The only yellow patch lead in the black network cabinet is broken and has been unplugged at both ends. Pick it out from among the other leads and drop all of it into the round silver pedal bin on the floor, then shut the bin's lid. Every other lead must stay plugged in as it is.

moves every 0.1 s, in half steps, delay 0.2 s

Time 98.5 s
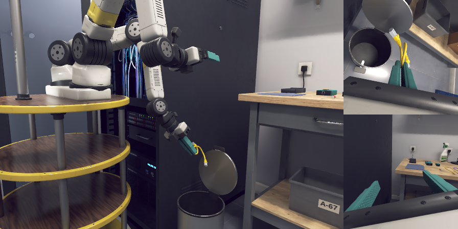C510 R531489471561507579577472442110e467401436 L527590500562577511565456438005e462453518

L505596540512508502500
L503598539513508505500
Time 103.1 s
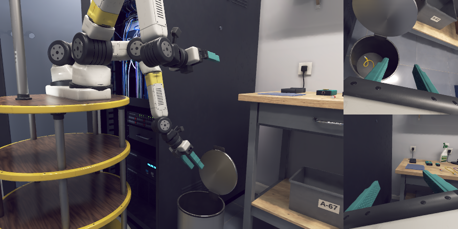C510 R531489471561507579577472443110e467401436 L532605505563577511554467422063e464472515

L487400471492502499500
R498500502 L480402476490502500500
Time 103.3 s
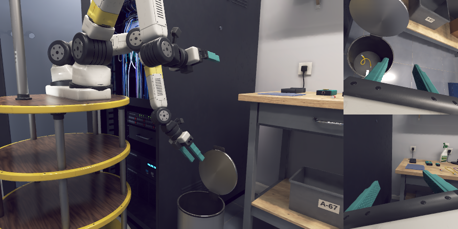C510 R531489471561507579577472443110e467401436 L531594502563577508553465423067e464462515

R501506504496498499500 L474402479487504502500
R507512507493496497495 L468402484487504502504
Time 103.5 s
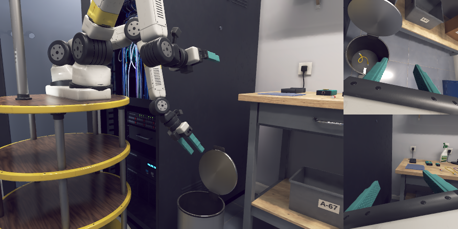C510 R531489471561507579577472443110e467401436 L530583498564577505552462424067e462452516

R518526514485492495500 L462404487487504502500
R527540519479490494491 L455408489487506504503
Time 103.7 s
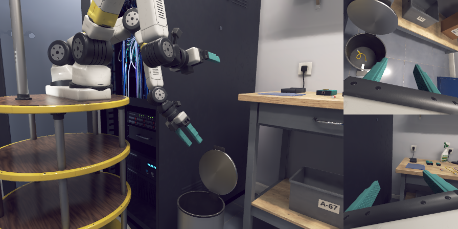C510 R531490472560508579578471444110e468401436 L527572496564577500551458425071e459442519

R534550525473488491500 L450410495485508503500
R537556529469486490495 L445412500485506505503
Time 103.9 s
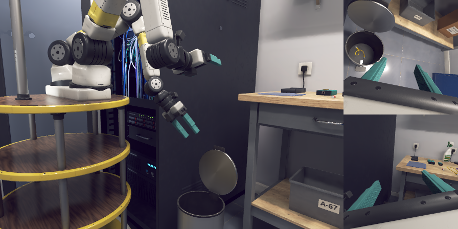C510 R534494474558512581579466449101e470402436 L522562495563578496550455426074e456432524

R537560531467484490500 L440416505484506507500
R536562533467486490495 L435418508482508507500
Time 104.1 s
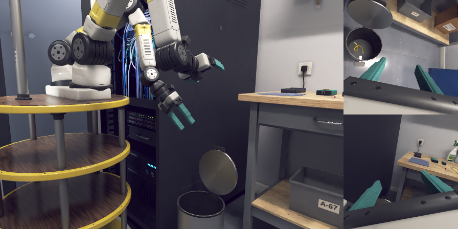C510 R537498476555517582579460454101e473405437 L518555494562578491549453427074e451422530

R536562535469486490500 L431422511482508507500
R536564537469486492494 L426426514482508507505
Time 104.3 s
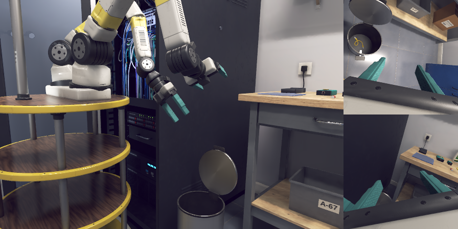C510 R543507480550527582580450468091e477407438 L510543495559579483548449429077e445414536

R533566539467486492500 L424430516482510507500
R533568543467486490494 L423432520482510509503
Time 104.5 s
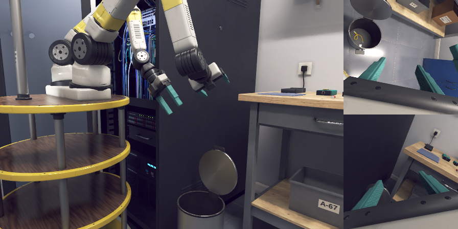C510 R547514484546534582580444478085e482409440 L502535496557579476547445431082e439406545

R530572544467486490500 L422434524482510509500
R528572546467486490500 L421438528482510509500
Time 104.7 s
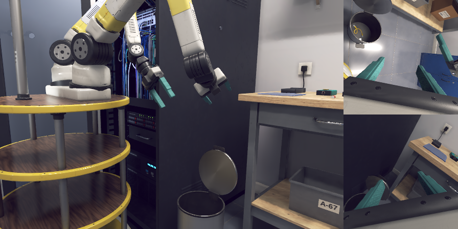C510 R551522489543543580579439490079e486412443 L494527499554579469546442433085e431400554

R525572550469486490500 L422444534482508509500
R523572551471488492495 L425450539484508509506
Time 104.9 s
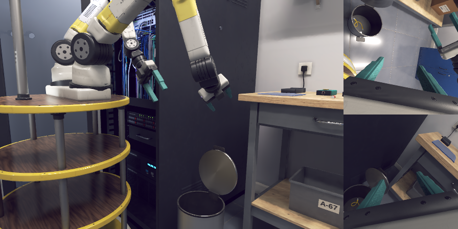C510 R555530494540551576577436502079e490415447 L486520501550578463546439435085e421396563

R519568552473488493500 L435456545486508510500
R513562551475488491500 L442460548488508510500
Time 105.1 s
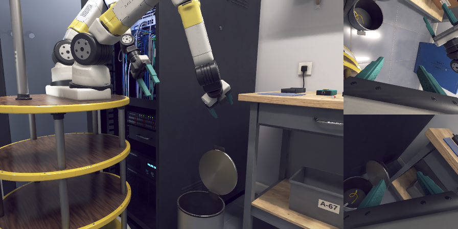C510 R558539499538558573574434514074e495418451 L477514505547577457546437438091e411393573

R513562551477490492497 L445464555488508508506
R510568557475490493500 L443468565488508508500
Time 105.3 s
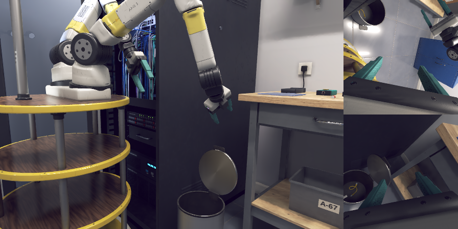C510 R560546505536564568571434524074e499421455 L470510510543577452547436439091e400393582

R508572563475490493500 L442474572488508510505
R506572566477490492500 L437482576490508510500
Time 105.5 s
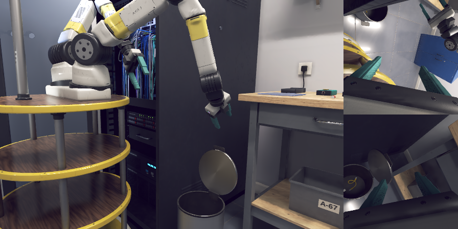C510 R562553511535568564568434532071e503425459 L464506517539576448547436440097e390394589

R502572565477490492495 L433490577492508509504
R500570567477490494500 L433498573494506509500
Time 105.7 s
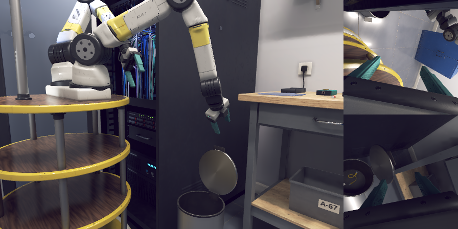C510 R562560517534572560566436539071e506429466 L460504523535576446548435441102e378396596

R499570569479492494500 L439504564496506509503
R500566567481492492500 L453506554
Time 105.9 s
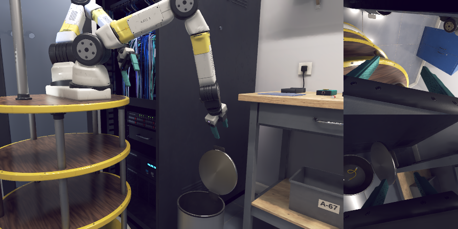C510 R563570526534577554561438549066e510434473 L450504533530576442549436441106e368398600

R499558559483492493497 L469504545499504504500
R499546547487494495500 L480502531499502504500
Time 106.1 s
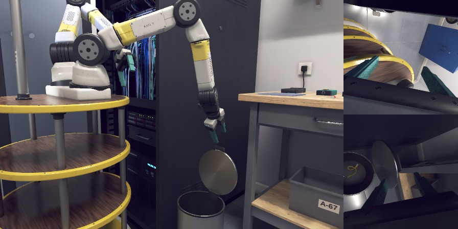C510 R563578534534580549558441556066e512439483 L444504539527576441549437441109e360400601

R500536535489496496500 L488500518
R498524522493498497500 L495500507500500502500
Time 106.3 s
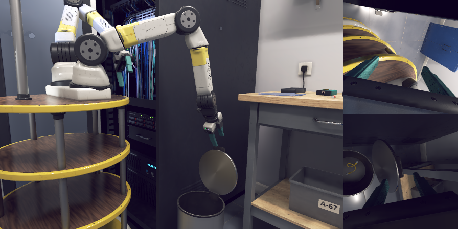C510 R563584540534582546555443561063e513444494 L442505544525576440550437440109e356401601

R499512514496498497500
R499504504
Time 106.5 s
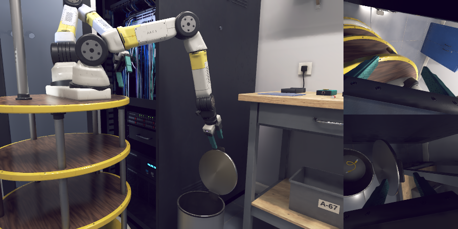C510 R563588543534584543553445564063e513447501 L441505545525576440550437440109e354401601

R500498500500500500500 L498498500
hold
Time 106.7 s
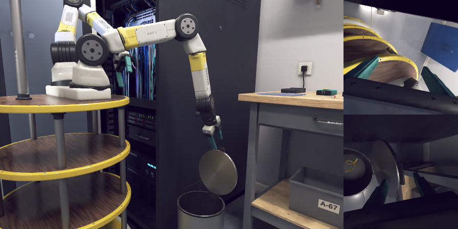C510 R563589544534584542553445565063e513449505 L441505545524576440551438440109e355401601

R498498500
hold
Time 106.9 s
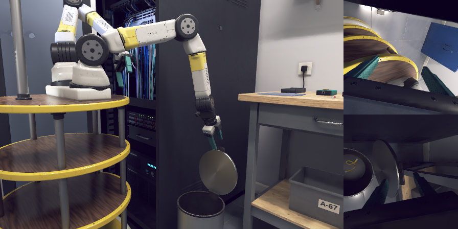C510 R563589544534584542553446565063e513449505 L441505546524576440551438440109e355401601

hold
L498500498
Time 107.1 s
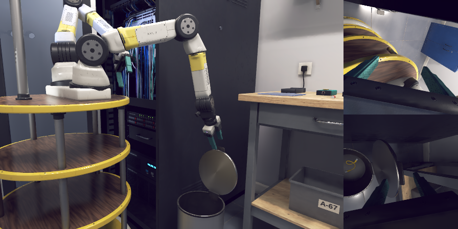C510 R563589545534584542553446565063e513449505 L441505546524577440551438440109e355401601

R496496497
Re501502492
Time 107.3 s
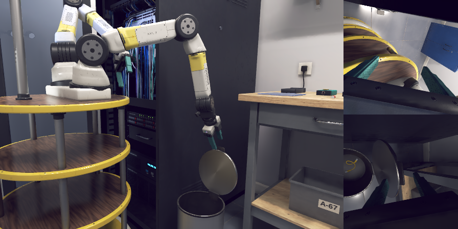C510 R563589544534584542553446565063e512449505 L441505546524577440551438440109e355401601

R498498500
hold
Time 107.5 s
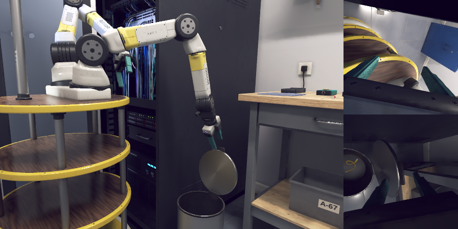C510 R563589544534584542553445565063e512449505 L441505545524576440551438440109e355401601

hold
R500506502
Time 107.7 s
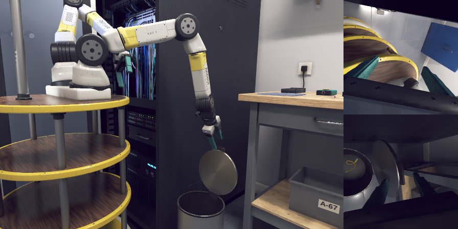C510 R563589544534584542553445565063e513449504 L441505545524576440551438440109e355401601

R501516506500498500497
R506530513500496500500
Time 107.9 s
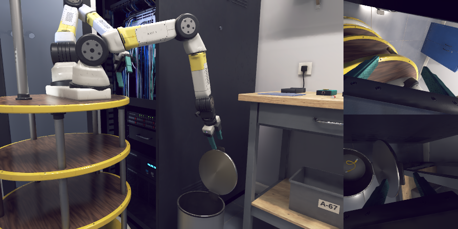C510 R563589544534584542553445565063e513449504 L441505545524576440551438440109e355401601

R508544520500496500500
R507546516
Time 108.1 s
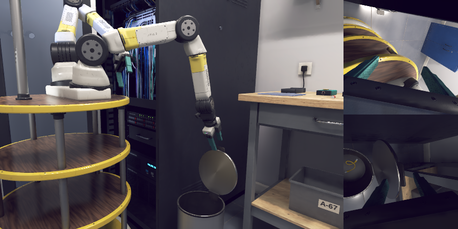C510 R563592545534584543552446566063e513451504 L441505545524576440550438440109e355401601

R499540506
R482524486502500498490e502524509
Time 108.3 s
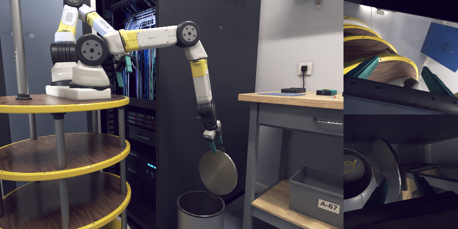C510 R564596547533584543552446566063e514456505 L441505545524576440551438440109e355401601

R463510469503500496500e499504504
R450506452
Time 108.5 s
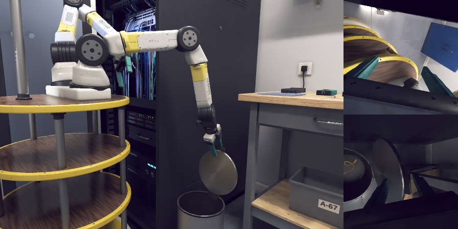C510 R564601548533584544551445566052e515460506 L441505545524577440551438440109e355401601

R445510447502500498500
R441516444502500498500
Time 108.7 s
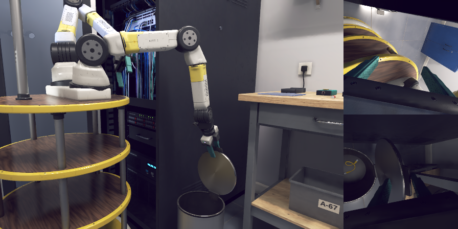C510 R561602545534583544551444566051e515461506 L441505545524577440550438440109e355401601

R438524439503500496503e507522485
R438530441503500496500
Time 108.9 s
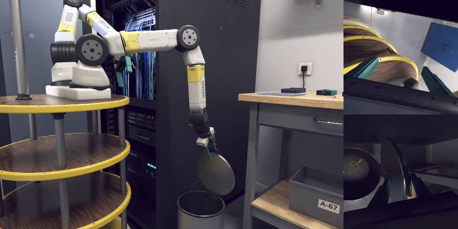C510 R553603538535582545550443565050e515460506 L441505545524576440551438440109e355401601

R439536446505500497510
R442544452505500497500
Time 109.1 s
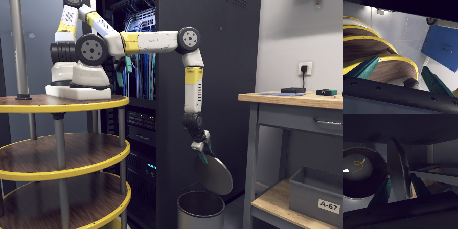C510 R547606531536581546550442564050e515462505 L441505545524576440551438440109e355401601

R443552455505500497511
R447560457
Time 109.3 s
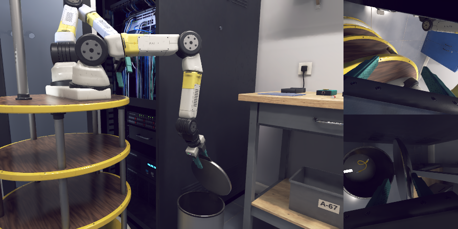C510 R540611526537580547549440563061e516467503 L441505545524576440551438440109e355401601

R455566459502500498504e502580468
R462570464503500496500
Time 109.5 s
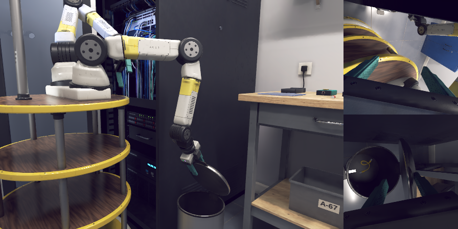C510 R534616521538579549548438562066e517474501 L441505545524576440550438440109e355401601

R464570467504500499500
R471568470502500498500
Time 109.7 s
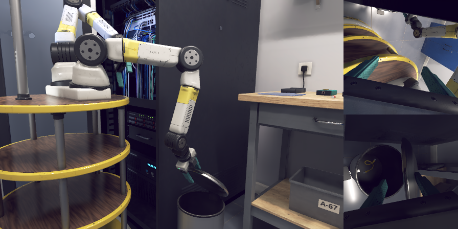C510 R530624516539578550547437562070e518483497 L441505545524576440550438440109e355401601

R477564473
R478560476
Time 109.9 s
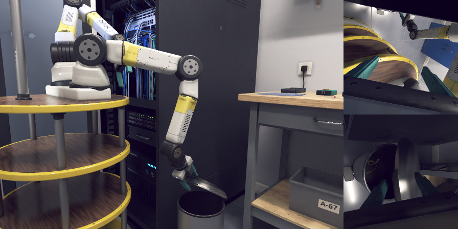C510 R526632513539577551547436561070e517493494 L441505545524576440551438440109e355401601

R482554478
R483546481
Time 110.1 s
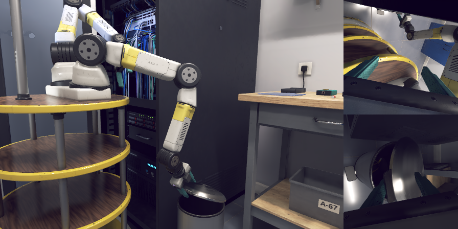C510 R524639510539577551547436561070e515501492 L441505545524576440551438440109e355401601

R485540481
R483534481
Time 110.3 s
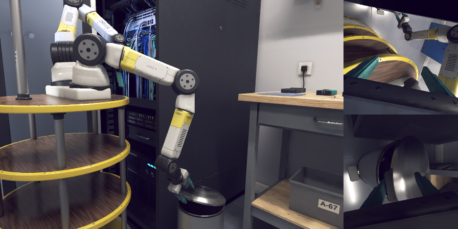C510 R522645508539577551547436561070e513507490 L441505545524576440550438440109e355401601

R479530482
R475524479
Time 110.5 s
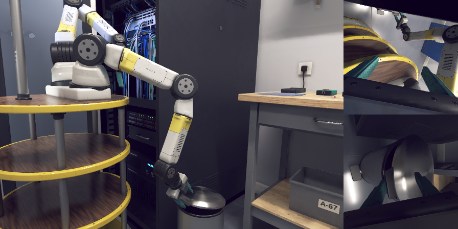C510 R520650506539577551547436561070e512512488 L441505545524576440551438440109e355401601

R474516475
R476510477
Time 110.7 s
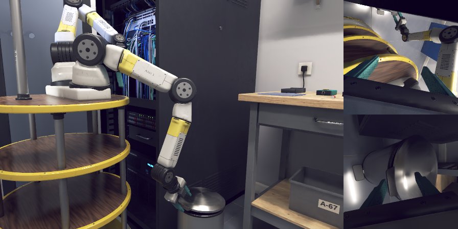C510 R518653504539577551547436561070e510516487 L441505545524576440551438440109e355401601

R483506483
R490502490
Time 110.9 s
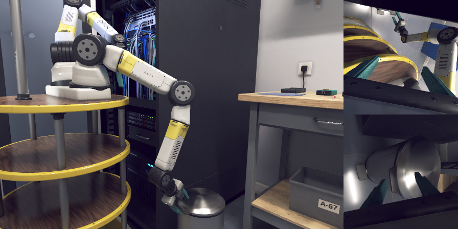C510 R515654501539577551547436561070e509519485 L441505545524576440551438440109e355401601

R496500497
hold
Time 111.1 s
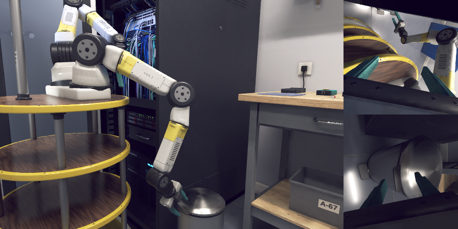C510 R514655500539577551547436561070e509520484 L441505545524576440551438440109e355401601

hold
hold
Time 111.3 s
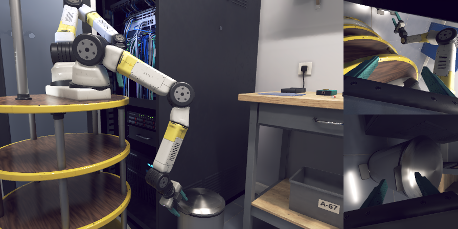C510 R513655500539577551547436561070e508520483 L441505545524576440551438440109e355401601

hold
hold
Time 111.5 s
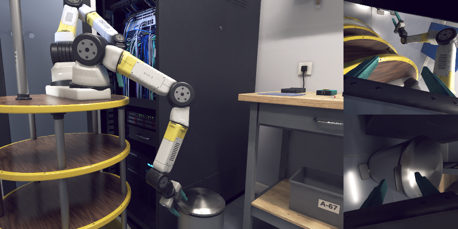C510 R513655500539577551547436561070e508520483 L441505545524576440551438440109e355401601

hold
hold
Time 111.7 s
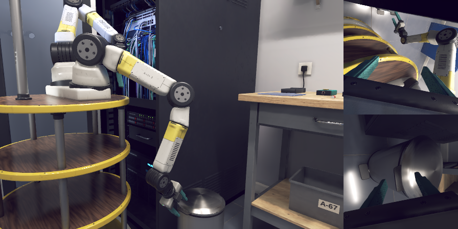C510 R513655500539577551547436561070e508520483 L441505545524576440551438440109e355401601

R500490500500500500503
R498480500500500500511
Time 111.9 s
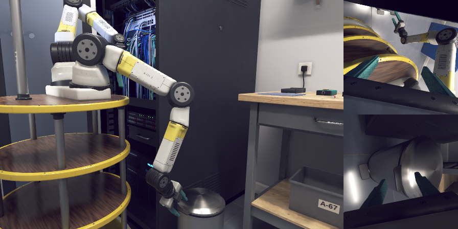C510 R513655500539577551547436561070e508520483 L441505545524576440551438440109e355401601

R496462497
R497444495500500500523
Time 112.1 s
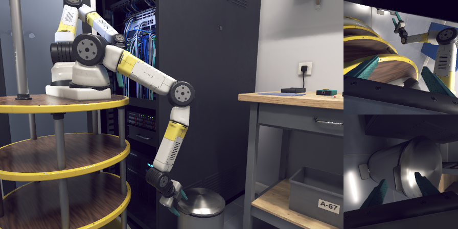C510 R513654500539577551547436561070e509519484 L441505545524576440551438440109e355401601

R495428495
R493420495502500500509
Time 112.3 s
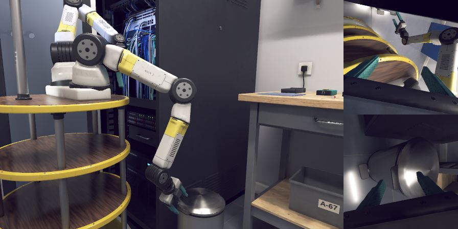C510 R513649499539577550547436561090e510516484 L441505545524577440551438440109e355401601

R495422495
R495432495500500500506
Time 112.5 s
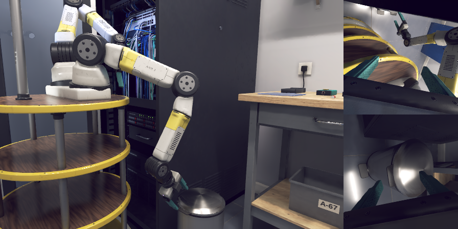C510 R512641499539577550547436561102e513510484 L441505545524577440551438440109e355401601

R496444497
R496456497
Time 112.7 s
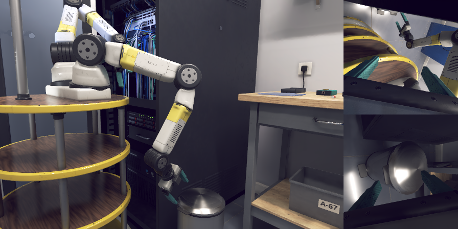C510 R512633498539577551547436561109e515503484 L441505545524577440551438440109e355401601

R498470498
R498484500
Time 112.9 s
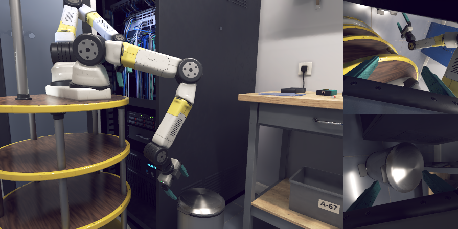C510 R512627498539577550547436561108e517497485 L441505545524577440551438440109e355401601

R498492500
hold
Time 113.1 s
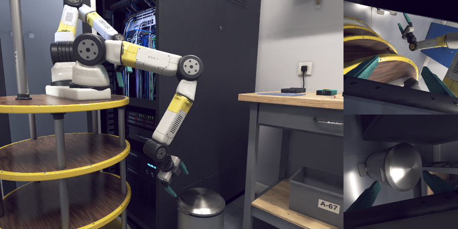C510 R511624498539577550547436561108e517494485 L441505545524577440551438440109e355401601

hold
hold
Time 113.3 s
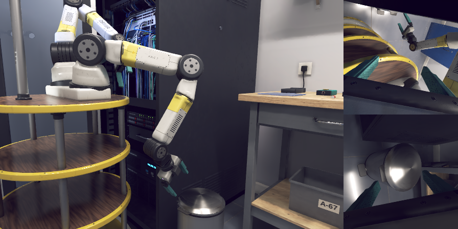C510 R511624498539577550547436561108e517493485 L441505545524576440551438440109e355401601

hold
hold
